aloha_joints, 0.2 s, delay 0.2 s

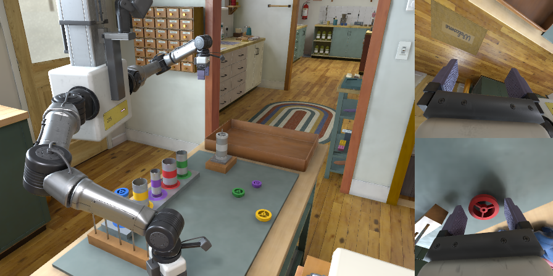R joints 82 68 -101 68 -86 72 -49, 514 -608 860, 0 0 -100, 74 -68 0, 75. L joints -7 89 34 113 100 -115 24, 345 517 1135, 0 0 -100, 0 -100 0, 94. Torso joints 460. Base. Camera 729 -1152 1513, -19 90 -40, 98 21 0
[-0.123, 1.548, 0.598, 1.966, 1.744, -2.015, 0.425, 1.00, 1.434, 1.193, -1.755, 1.180, -1.493, 1.265, -0.850, 0.80, 0.460, 0.000, 0.000, 0.000]

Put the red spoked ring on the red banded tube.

[-0.123, 1.548, 0.598, 1.966, 1.744, -2.015, 0.425, 1.00, 1.414, 1.187, -1.758, 1.174, -1.499, 1.239, -0.847, 0.55, 0.460, 0.000, 0.000, 0.000]
